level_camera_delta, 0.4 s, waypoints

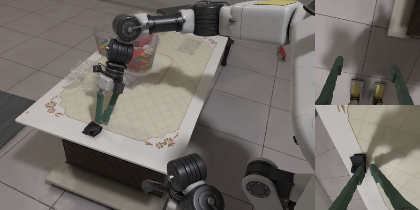R -154 661 709, -24 91 -33, 54 40 74, 15. L 104 767 386, 0 100 0, 37 0 93, 124. Camera 1097, 4 64 77, 100 -7 0

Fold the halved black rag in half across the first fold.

R479497467533500476500 L500500500
